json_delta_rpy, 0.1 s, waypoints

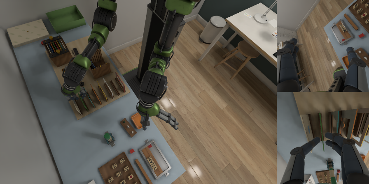R 582 133 134, -7 0 -100, -100 2 7, 13, tips 0 -16 146, 12 14 147, -12 14 147. L 336 536 319, -18 68 -71, 67 -45 -59, 126, tips 0 75 145, 12 -74 147, -12 -74 147. Base. Camera 521 545 917, -30 -30 -91, -83 55 9

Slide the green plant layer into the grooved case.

{"right": {"position": {"x": -1.0, "y": -8.8, "z": -17.3}, "grip": 0.09, "thumb": {"thumb_x": 0.0, "thumb_y": 2.6, "thumb_z": 0.0}, "index": {"index_x": 0.0, "index_y": -1.9, "index_z": 0.0}, "middle": {"middle_x": 0.0, "middle_y": -1.9, "middle_z": 0.0}}, "left": {"position": {"x": 0.0, "y": 0.0, "z": -0.4}, "rotation": {"roll": -0.1, "pitch": 0.0, "yaw": -0.5}}, "base": {"forward": -0.1, "left": -0.2, "turn_left": 0.0}}
